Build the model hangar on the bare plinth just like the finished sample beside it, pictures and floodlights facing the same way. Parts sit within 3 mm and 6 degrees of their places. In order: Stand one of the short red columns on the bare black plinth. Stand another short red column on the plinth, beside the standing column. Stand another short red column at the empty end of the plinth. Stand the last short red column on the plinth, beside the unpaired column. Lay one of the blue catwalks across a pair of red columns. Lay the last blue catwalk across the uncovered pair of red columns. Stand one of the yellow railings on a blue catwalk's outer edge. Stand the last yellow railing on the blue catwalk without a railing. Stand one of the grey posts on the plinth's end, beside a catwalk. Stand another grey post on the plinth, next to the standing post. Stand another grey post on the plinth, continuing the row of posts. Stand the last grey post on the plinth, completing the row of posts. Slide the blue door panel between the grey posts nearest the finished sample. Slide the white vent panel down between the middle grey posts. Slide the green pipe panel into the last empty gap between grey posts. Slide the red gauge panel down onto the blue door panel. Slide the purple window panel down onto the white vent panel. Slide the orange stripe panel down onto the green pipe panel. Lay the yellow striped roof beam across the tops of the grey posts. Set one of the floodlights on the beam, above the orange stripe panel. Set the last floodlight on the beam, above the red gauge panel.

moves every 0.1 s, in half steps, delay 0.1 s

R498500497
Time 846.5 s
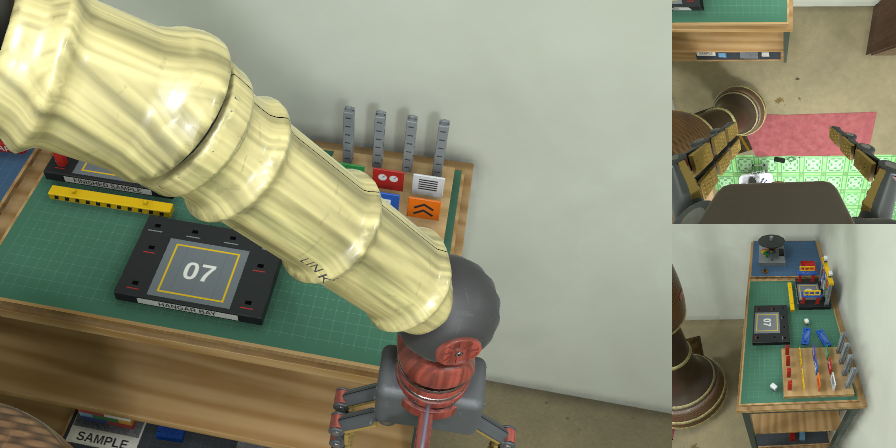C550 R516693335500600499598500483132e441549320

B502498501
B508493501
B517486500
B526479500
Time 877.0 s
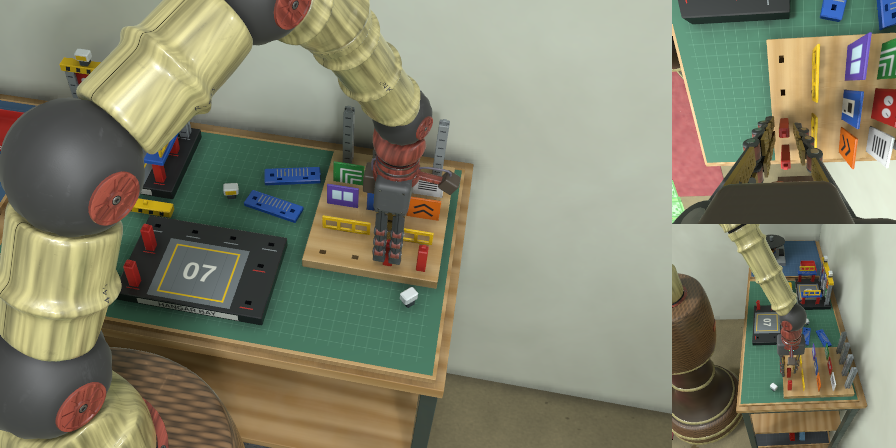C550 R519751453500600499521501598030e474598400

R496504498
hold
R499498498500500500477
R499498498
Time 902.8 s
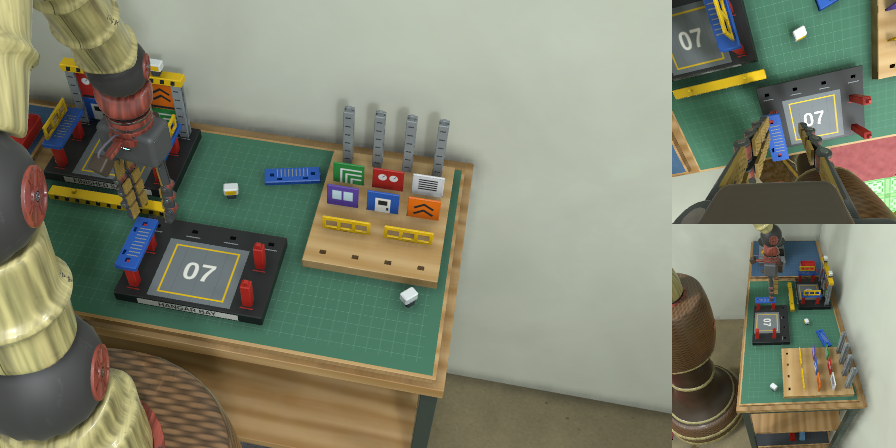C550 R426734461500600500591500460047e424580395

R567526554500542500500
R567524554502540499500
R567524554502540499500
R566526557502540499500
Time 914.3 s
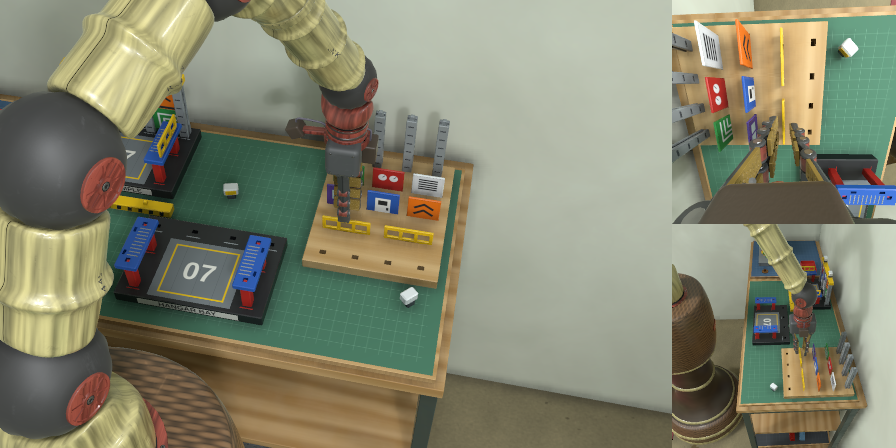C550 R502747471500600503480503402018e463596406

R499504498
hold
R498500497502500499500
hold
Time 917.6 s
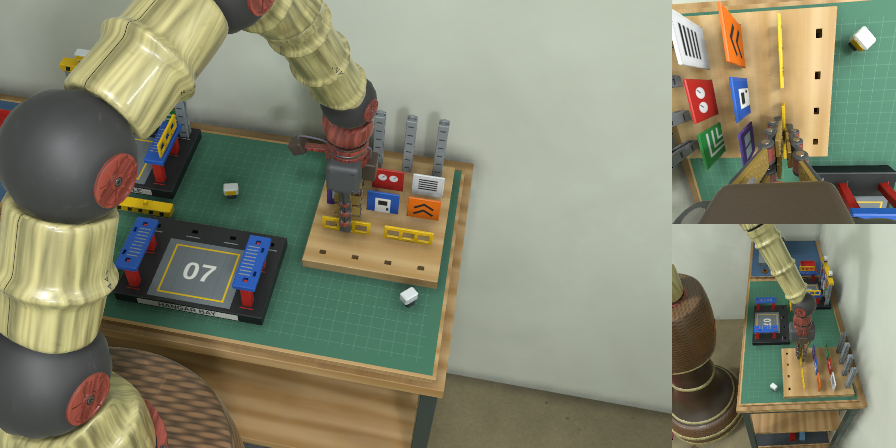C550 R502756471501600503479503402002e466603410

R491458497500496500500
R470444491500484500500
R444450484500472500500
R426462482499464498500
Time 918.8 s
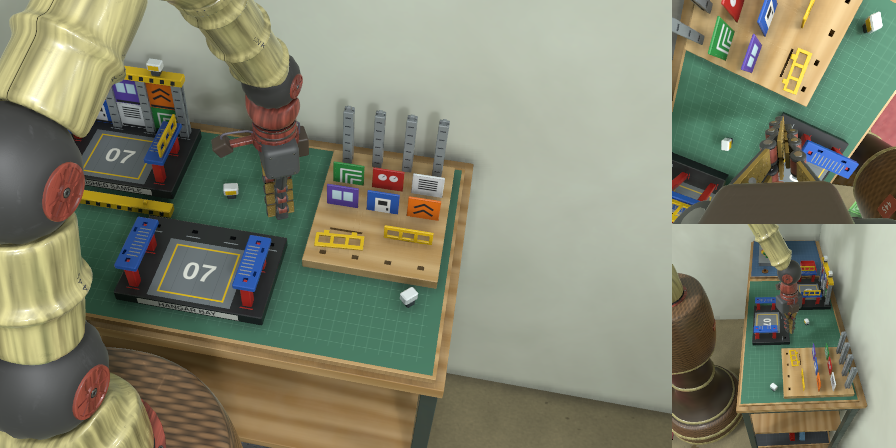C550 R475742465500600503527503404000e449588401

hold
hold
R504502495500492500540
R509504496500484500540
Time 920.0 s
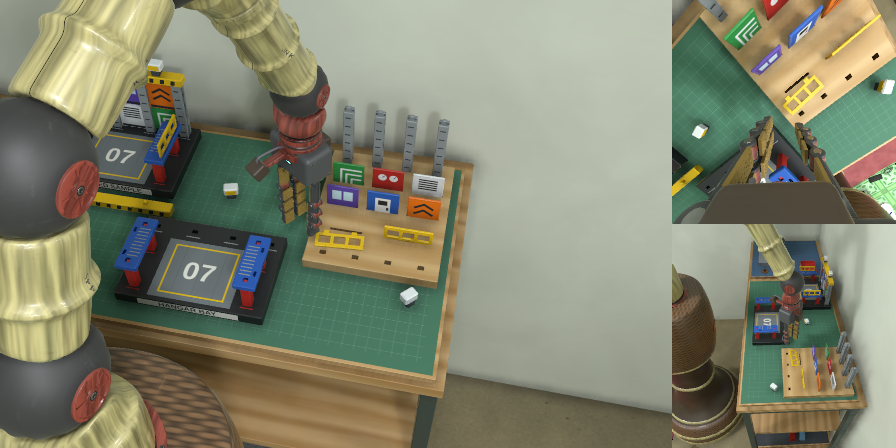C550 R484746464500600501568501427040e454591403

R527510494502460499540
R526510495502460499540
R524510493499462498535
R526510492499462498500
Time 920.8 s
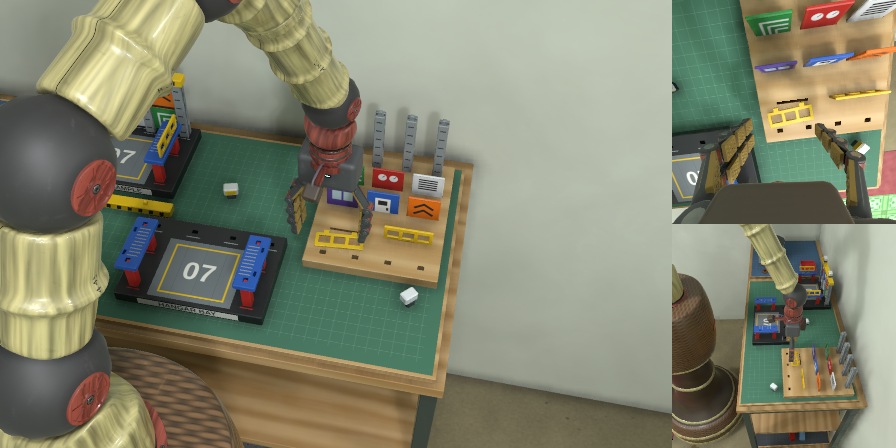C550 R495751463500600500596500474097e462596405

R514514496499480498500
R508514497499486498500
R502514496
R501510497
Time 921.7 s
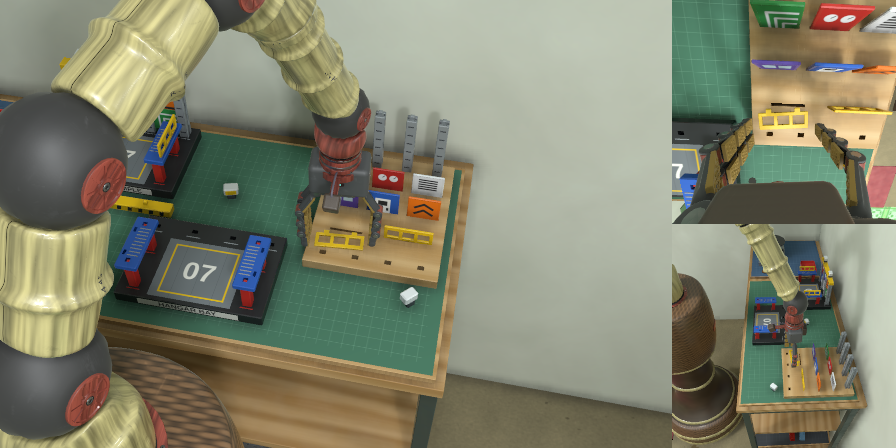C550 R499755462500600500599500487097e465599407

R497518499
R499516498
R499508498
hold
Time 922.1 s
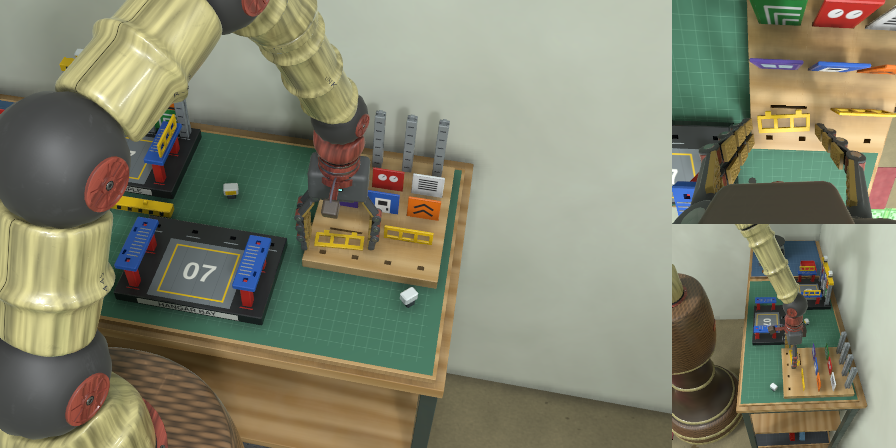C550 R498758463501600500599499487097e465601408

R499498498
R498498497500500500475
hold
R499498498
hold
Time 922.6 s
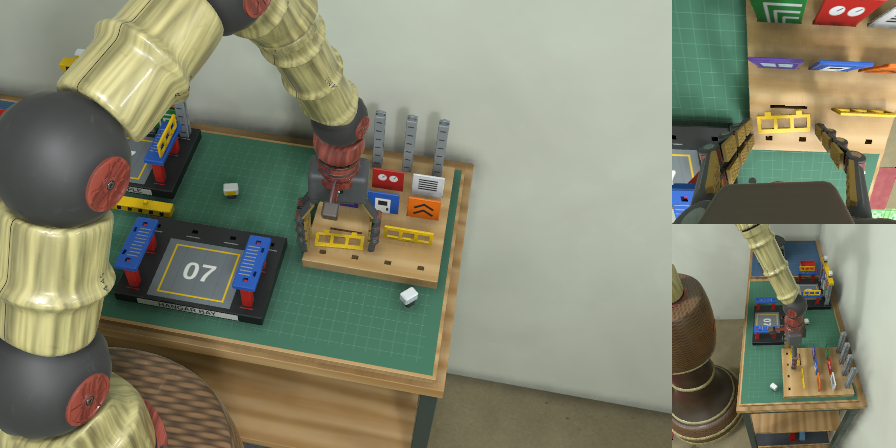C550 R498759462501600500599499487097e465602408

hold
hold
hold
hold
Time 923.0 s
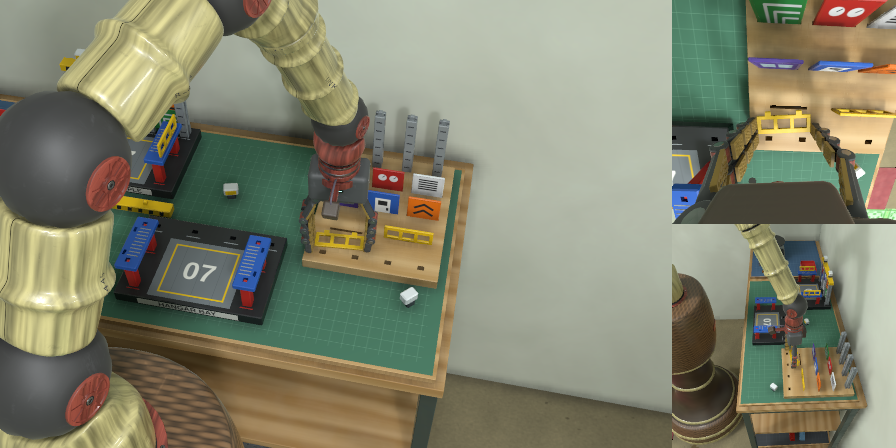C550 R498759463501600500599499487084e465602408

hold
hold
hold
hold
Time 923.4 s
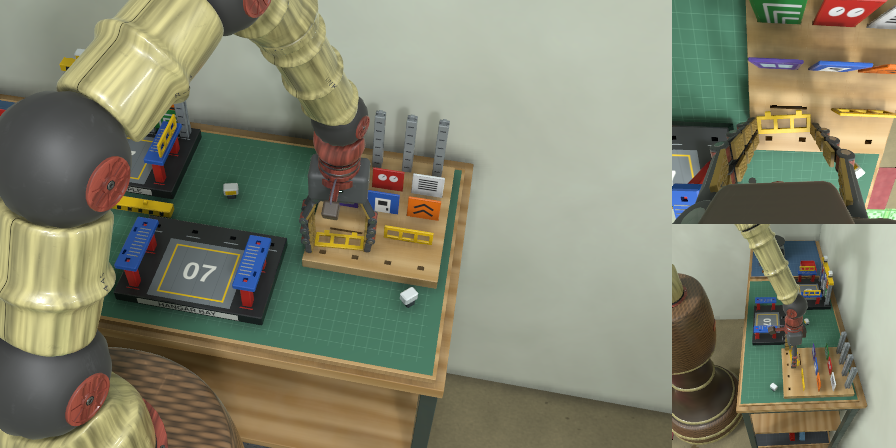C550 R498759463501600500599499487083e465602408

R499478498
R498452497
R496420498502502503500
R493408493503506508500
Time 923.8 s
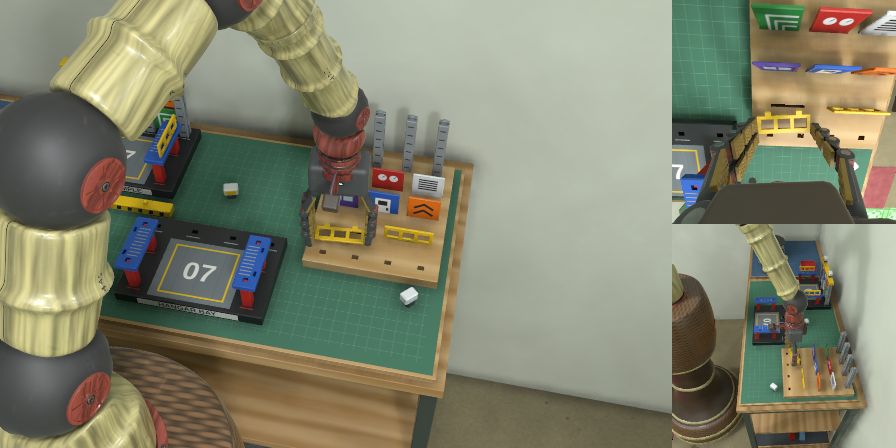C550 R498753463501600500599499487083e464599406

R489420491503516515500
R484446487501524523500
R481470486500528529500
R482480488501528531500
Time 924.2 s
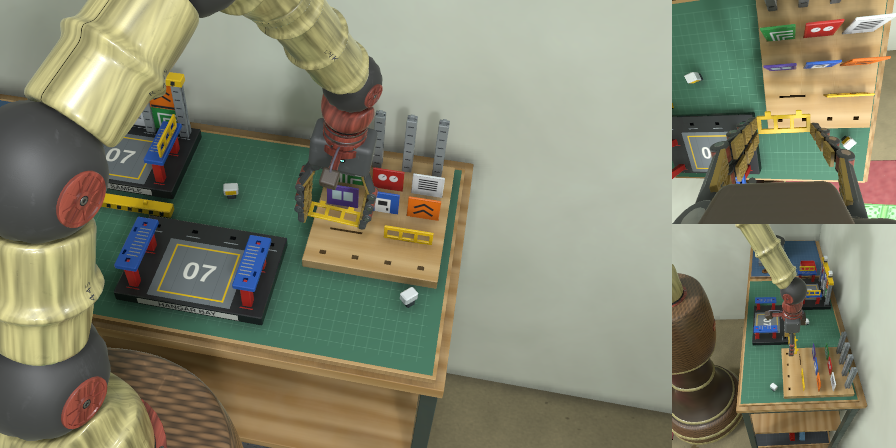C550 R496739461490599503596511476083e462590399

R481488486500528529500
R480490484500528529500
R479492483498528530500
R479494483497528531500
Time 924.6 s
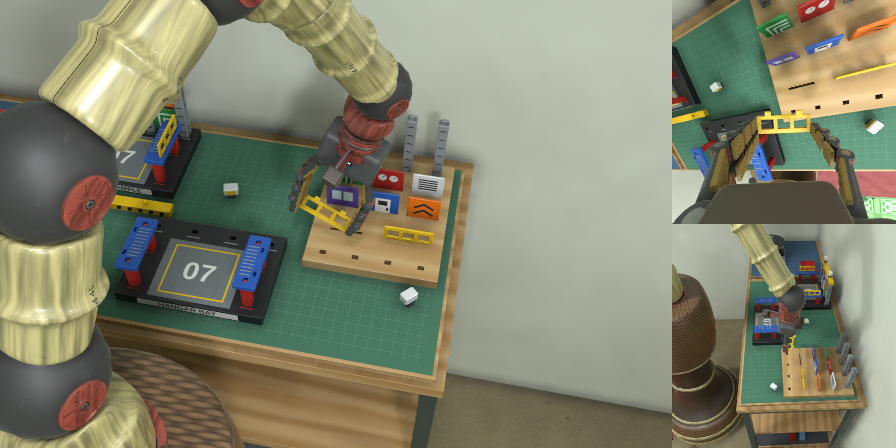C550 R492736458471595507586529457083e467590396

R482496483494528530500
R481496486493526529500
R481498486493524529500
R478498486491524530500
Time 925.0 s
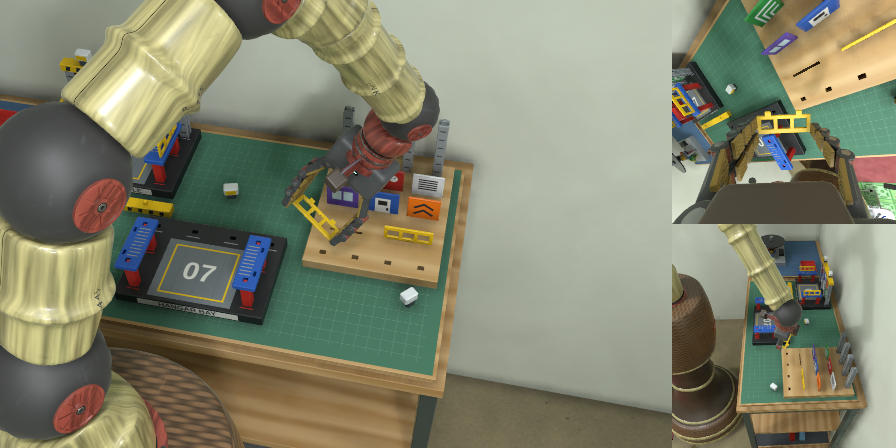C550 R489735456453588510568543441083e473593395

R479498483489524531500
R479498483489524531500
R480500484489522531500
R480498484488522532500
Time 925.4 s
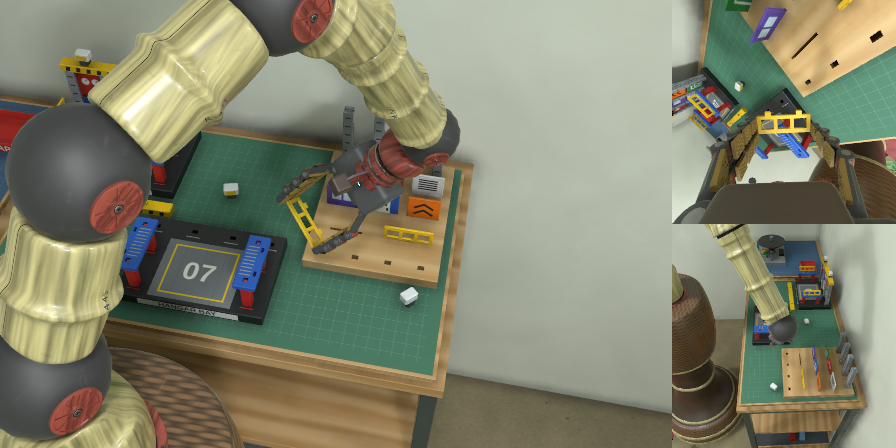C550 R485735453437577514547551428083e479597395

R480498484485520532500
R480498484485520532500
R481498486485518532500
R480498484485518532500
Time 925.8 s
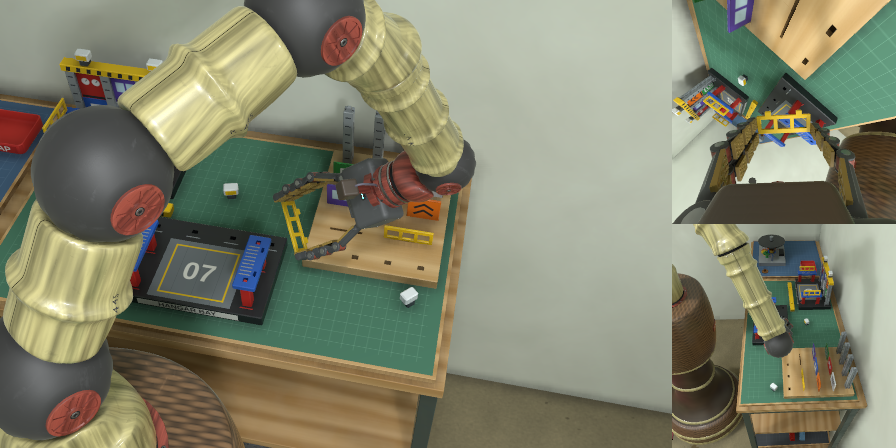C550 R482735450424563516524551417083e486604396

R481496486483516533500
R480498484481514532500
R480498484481512532500
R480498484481512532500
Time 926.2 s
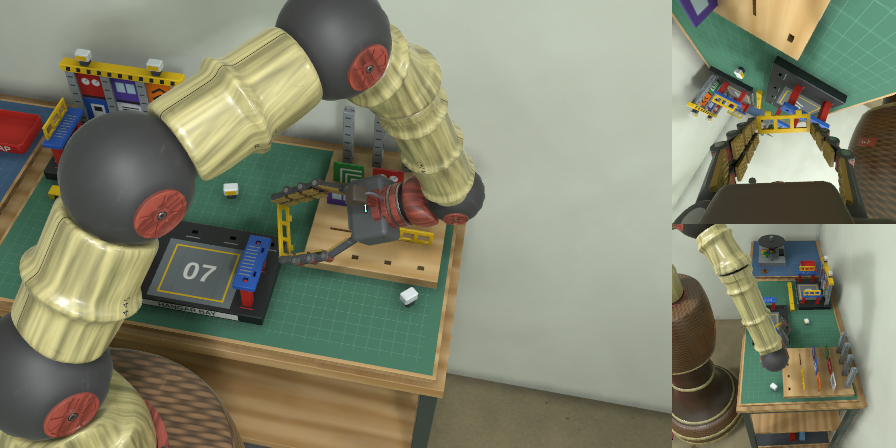C550 R478734448414547518504543410083e493611397

R482498483481512532500
R482496483481512532500
R480498484479510533500
R480498484479506533500
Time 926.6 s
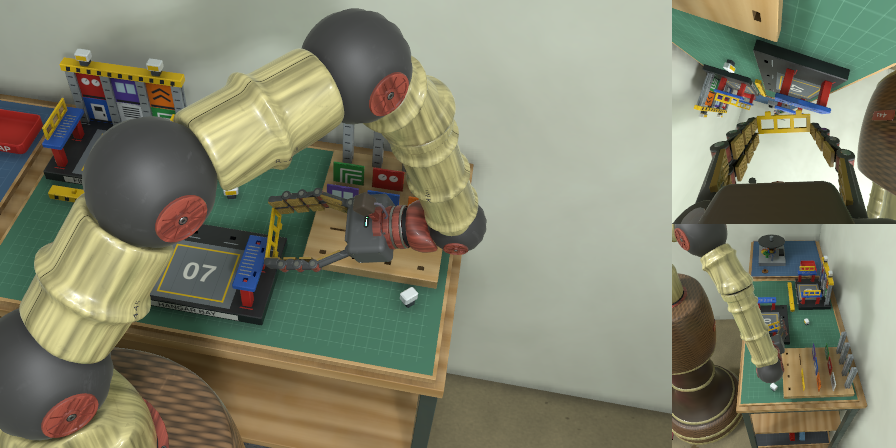C550 R475734445407529520488529405083e498619398

R481498486479504533500
R481498486479504533500
R483498485479504530500
R486500486483502525500
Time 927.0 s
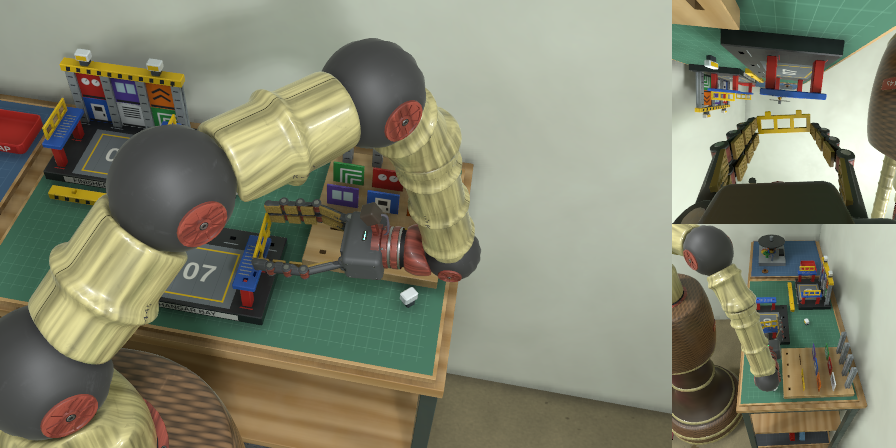C550 R471734442403510520481510402083e502629399

R489506491488502518500
R491512494492500510500
R495514496
R498510497500500500500
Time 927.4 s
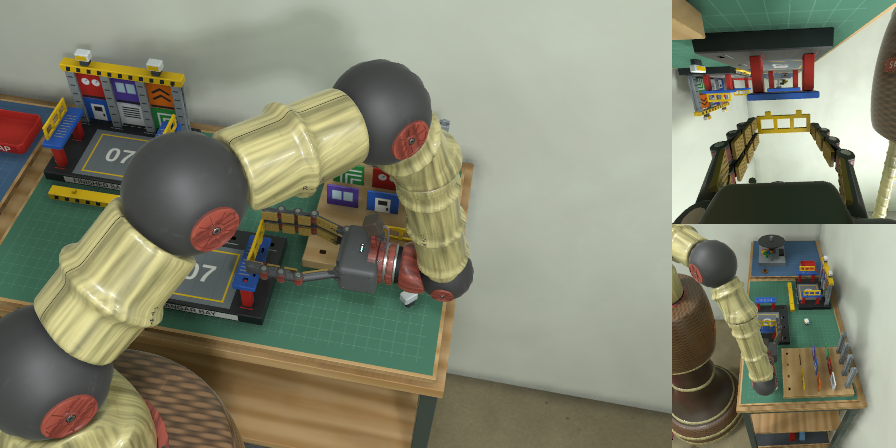C550 R470735441402500520480500402083e505636400

hold
hold
hold
R499508498
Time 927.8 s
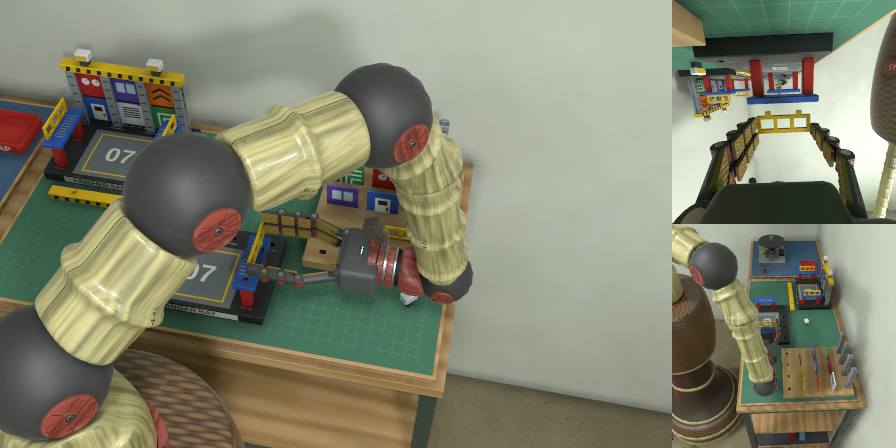C550 R470736441402500521479501402083e505638401

R501514497500498500500
R501516497
R501514497
R498514497502500499500
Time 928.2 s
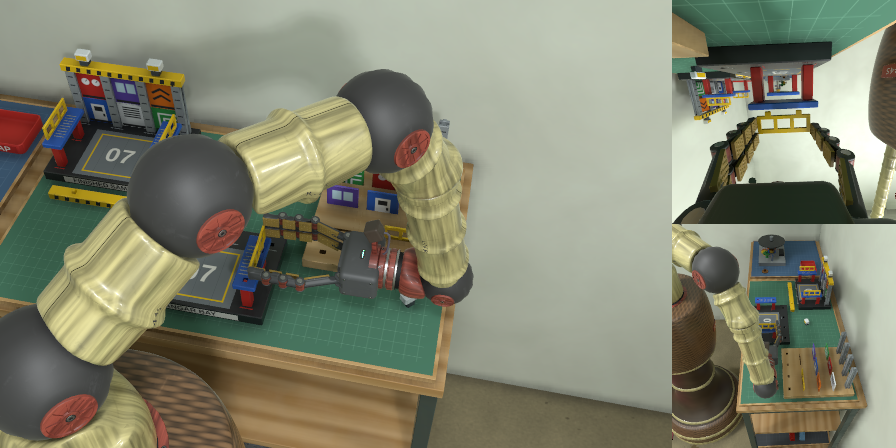C550 R470739441402500520480500402083e506640401

R498514497
hold
hold
R496500498
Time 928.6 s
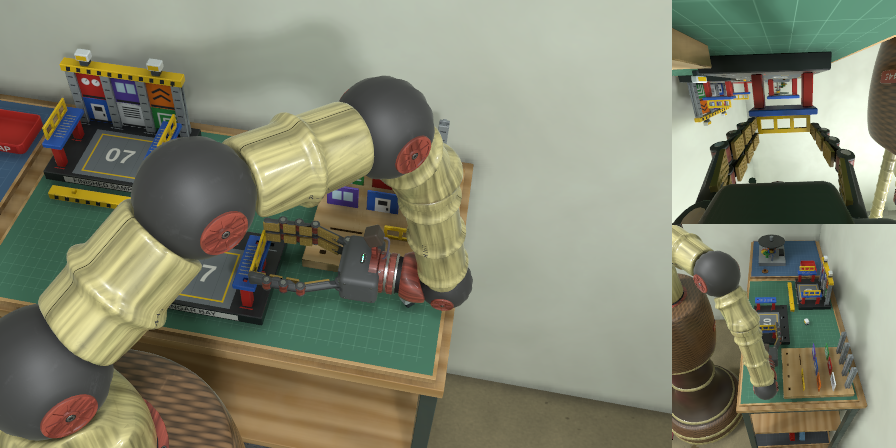C550 R470741441402500520480501402083e506643401

hold
hold
hold
R499500498500500500512
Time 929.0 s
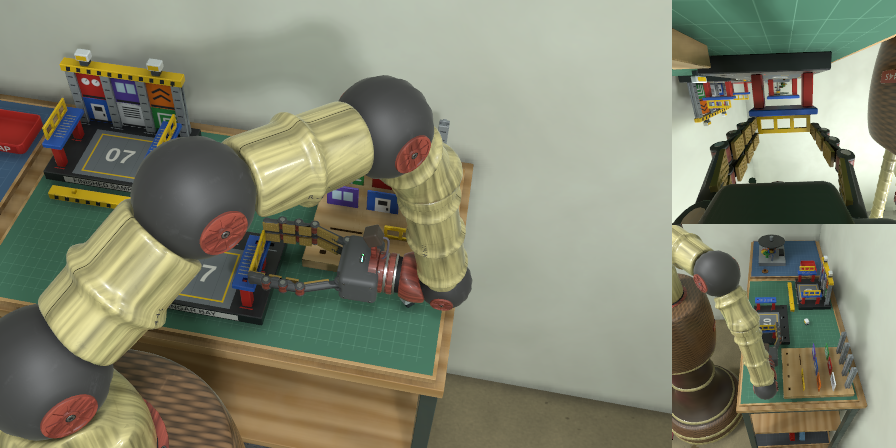C550 R470741441402500520480501402083e506643402

hold
hold
hold
hold
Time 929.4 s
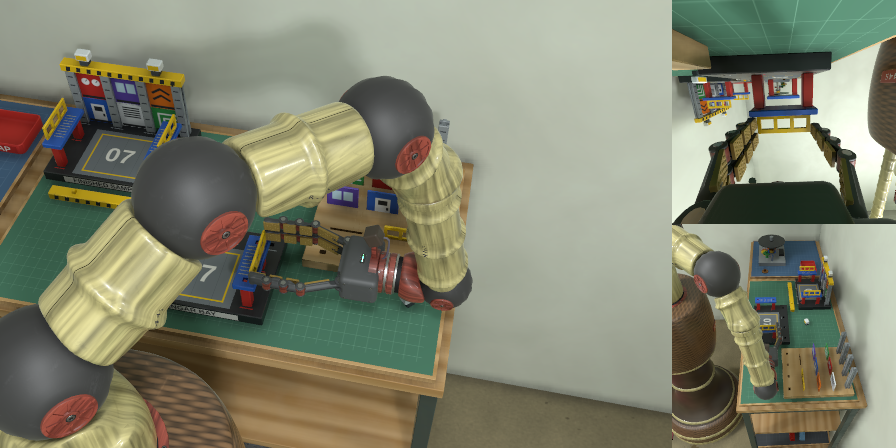C550 R470741441402500520480501402088e506643402

hold
hold
hold
hold
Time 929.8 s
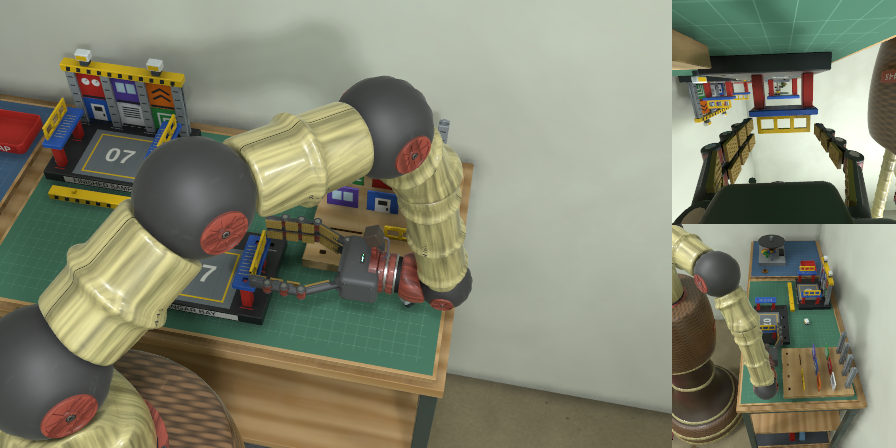C550 R470741441402500520480501402095e506643402

R498482497
R498462497
R499448498
R500448500501500497500
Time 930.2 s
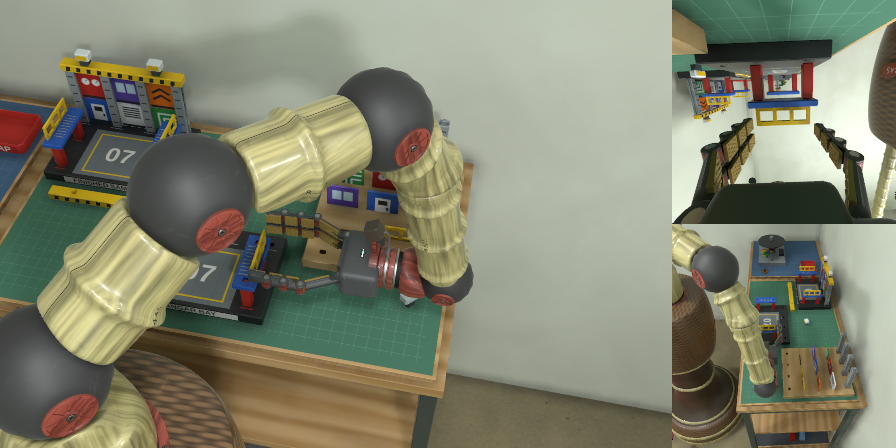C550 R470737441402500520480501402095e505640401

R513460506497500488500
R529476512496500476460
R544490516494500466460
R548498518492500462460
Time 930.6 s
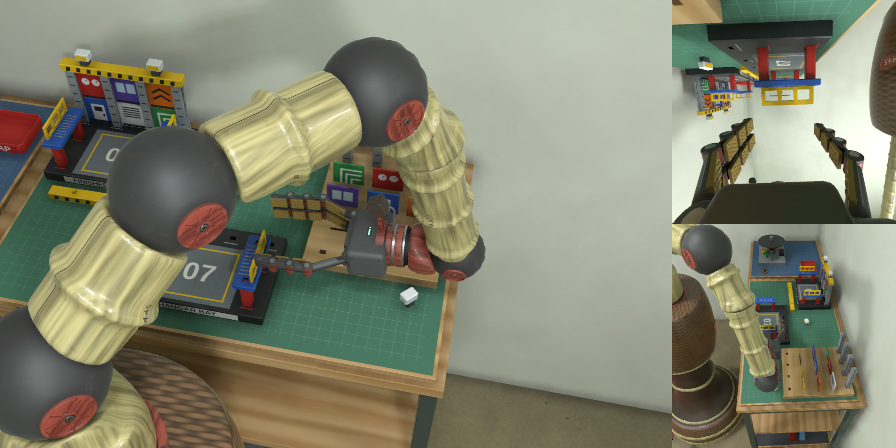C550 R474730443403511520480501402095e503628399

R549502520492500459500
R548502521492500459500
R549502520494500458460
R549502520492502459460
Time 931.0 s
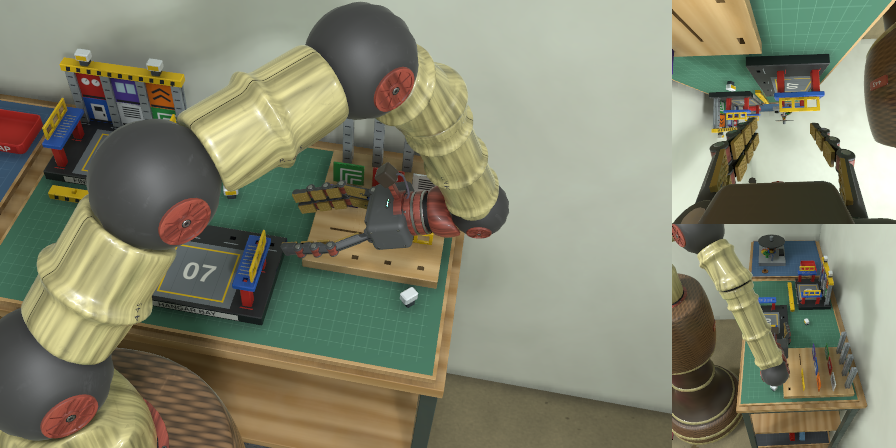C550 R484730447410538519480501402079e499617396

R551502519492502459460
R551500519491500458460
R549500520493500457461
R549500520494500458500
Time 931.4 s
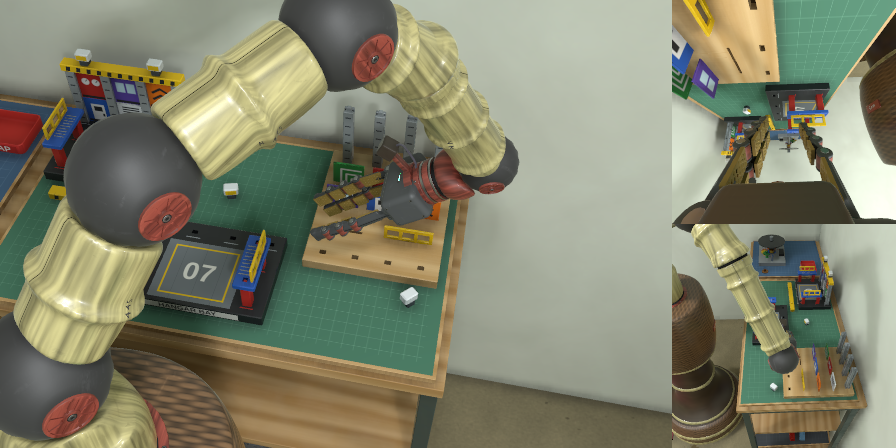C550 R495731451424563516480501402043e494607395

R548502518492502459500
R551502519492502459500
R551500519494502458500
R551498519494500458500
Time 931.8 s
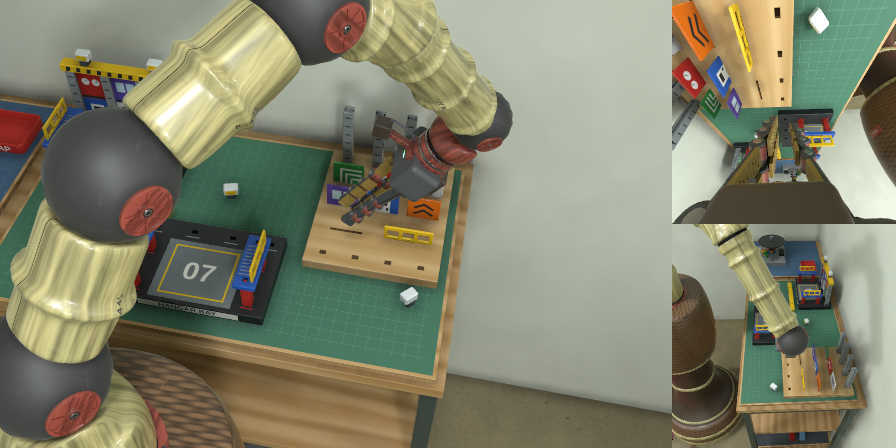C550 R506731456445582513479502402018e487600395

R549500520491500458500
R549500520491502458500
R548502518492502459500
R549502516492500459500
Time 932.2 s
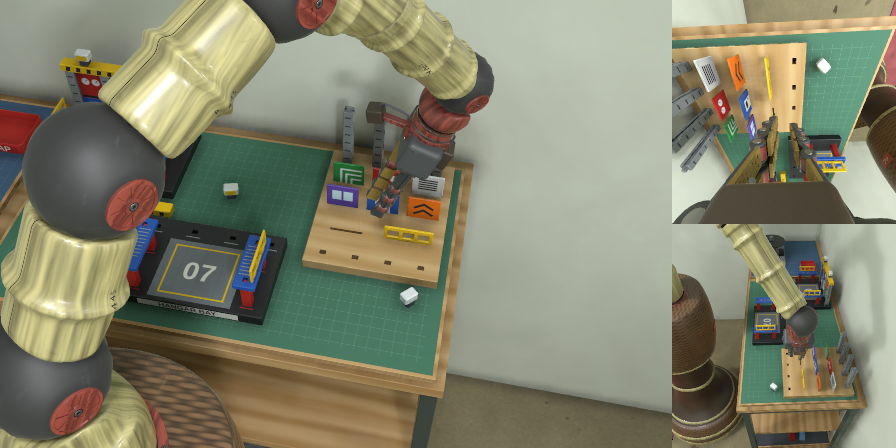C550 R516731460470595509479502402018e480594396

R547510517493500461500
R542522516495500463500
R531544511496500472500
R518560505496500483500
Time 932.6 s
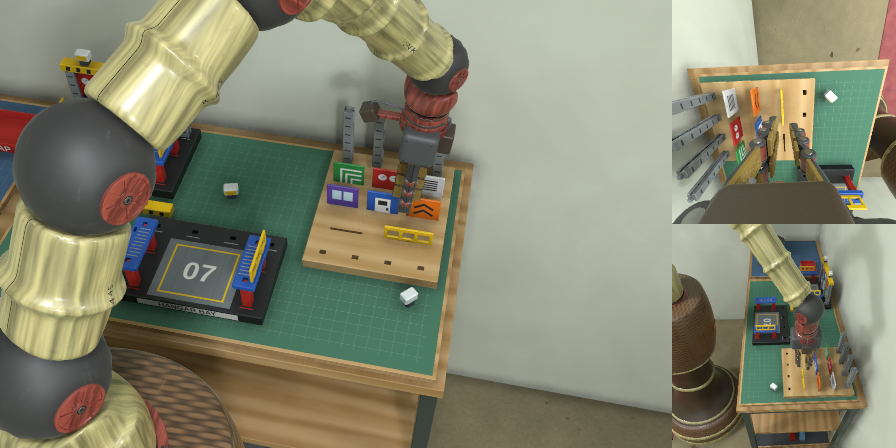C550 R526734464496600504479503402018e476593399

R507564500
R501556497501500497500
R497538495501500497500
R497522495
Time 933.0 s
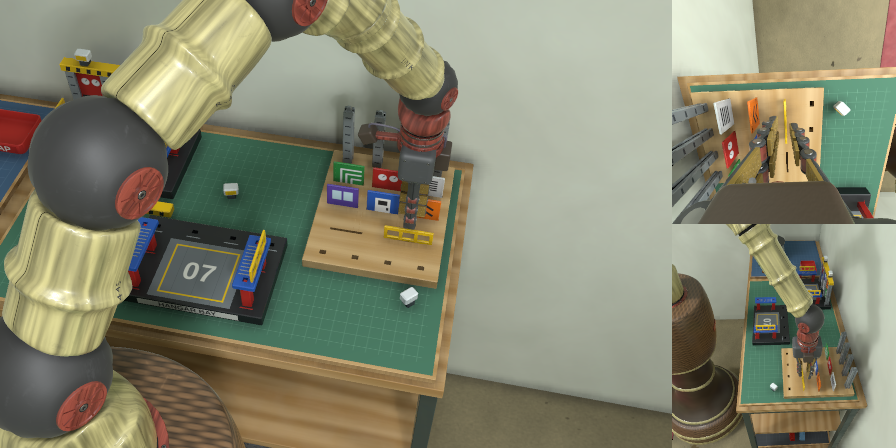C550 R528746465500600503479503402018e478600403

hold
R498502497
hold
hold
R499514498
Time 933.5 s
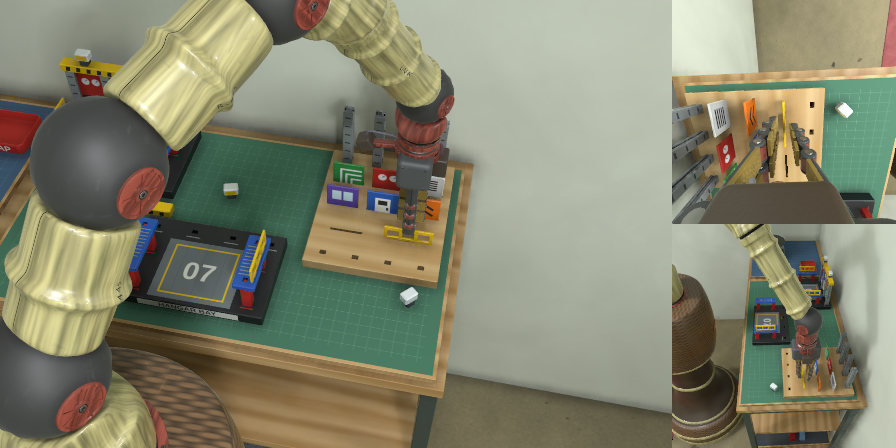C550 R528748465501600503479503402018e478601404

R498530497
R498540497
R498536497
R498522497
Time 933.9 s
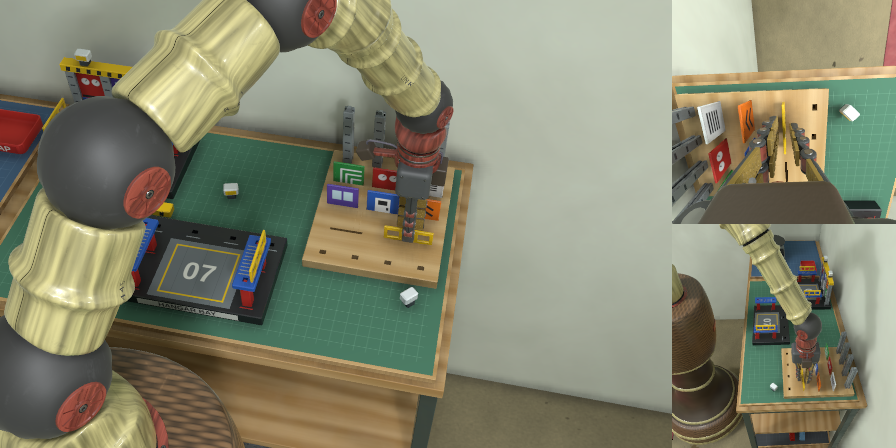C550 R528754465501600503479503402018e480605406

hold
hold
R496498498500502500482
hold
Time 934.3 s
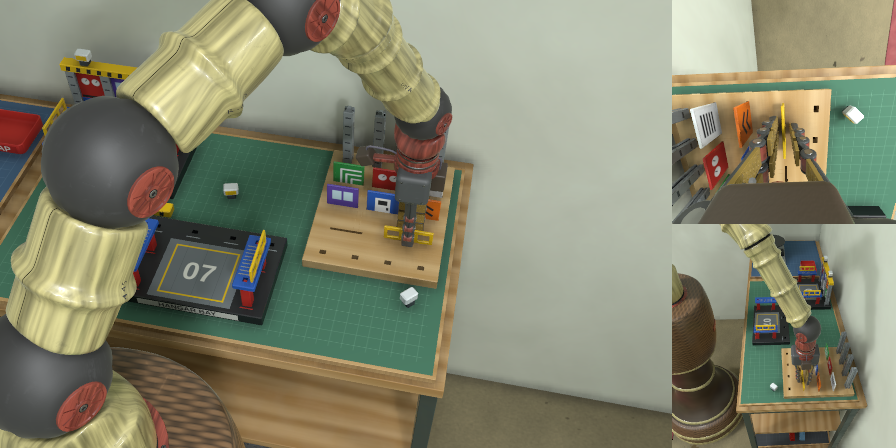C550 R528756465501600503479503402018e481606407

hold
R498498497
hold
hold
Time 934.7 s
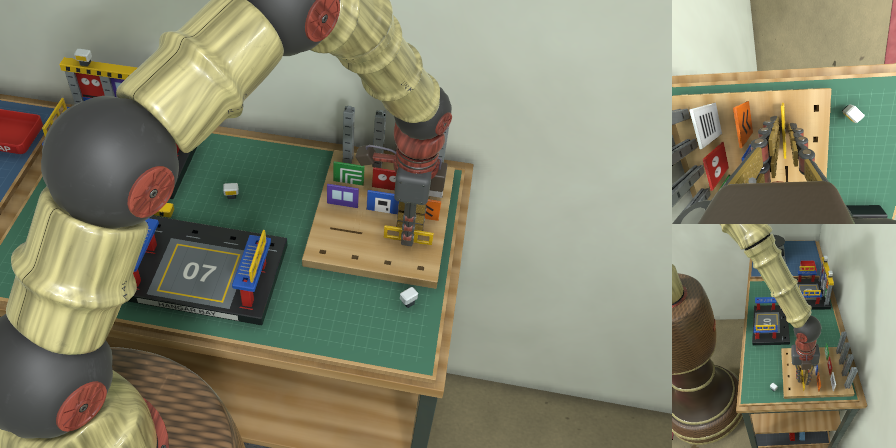C550 R528756465501600503478503402012e481606407

hold
hold
hold
hold
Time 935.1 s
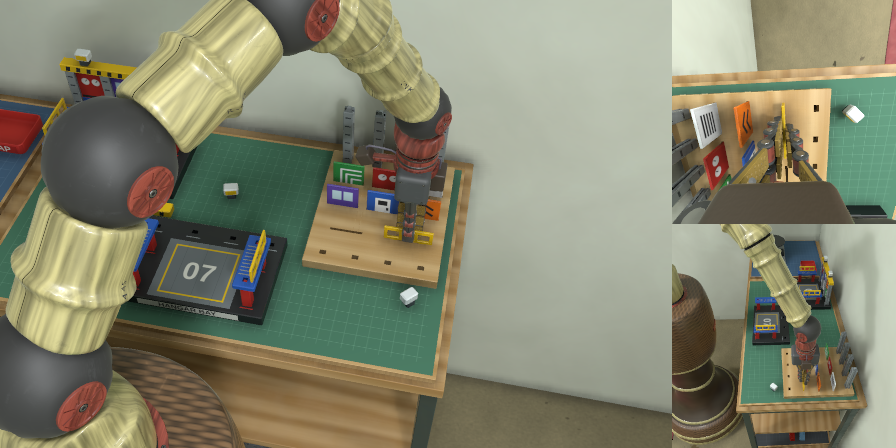C550 R528756465501600503479503402003e481606407

hold
hold
R498478497
R495454496500498500500
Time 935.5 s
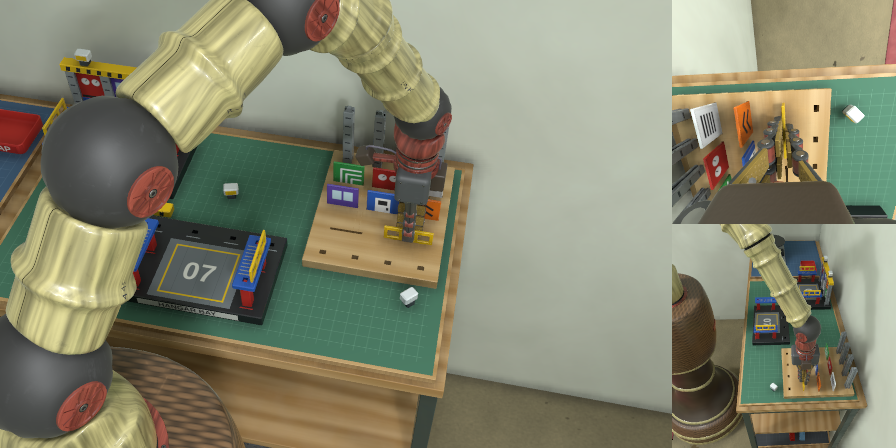C550 R528756465501600503479503402002e481606407

R491420497500496500500
R481400496500494500500
R465390497500486500500
R445398493500478500500
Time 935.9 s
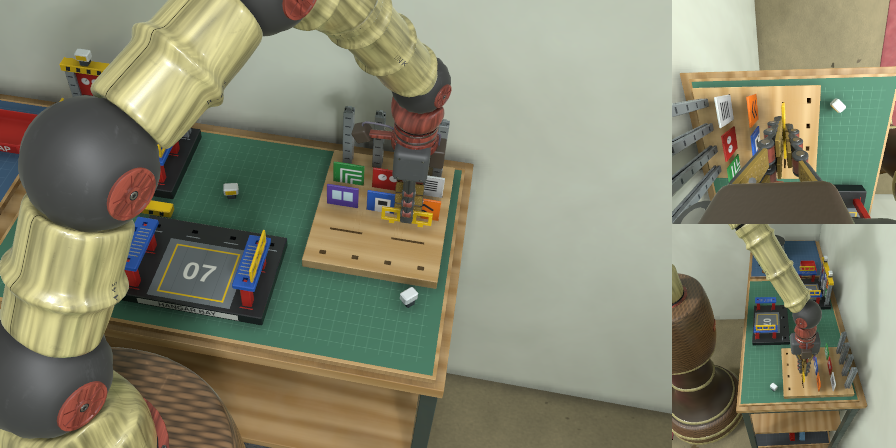C550 R526740464501600504482504402002e476597402

R422416491498470501500
R405438491498464501500
R395464490498458501500
R394484489498458501500
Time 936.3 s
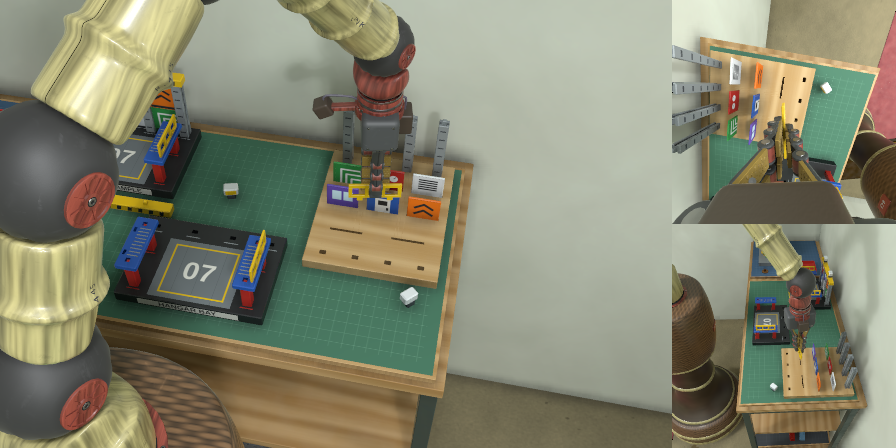C550 R510725463501600503503503400002e464584395

R393498487498458501500
R393506487499458503500
R393512487499458503500
R393512487499458503500
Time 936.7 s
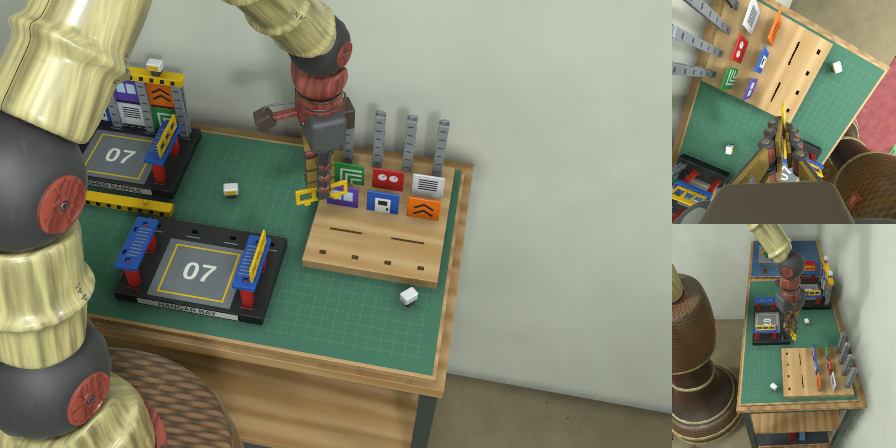C550 R489725461500600503532502405002e453579392

R393512487501458502500
R393512487501458502500
R393512487501458502500
R395512486498458501500
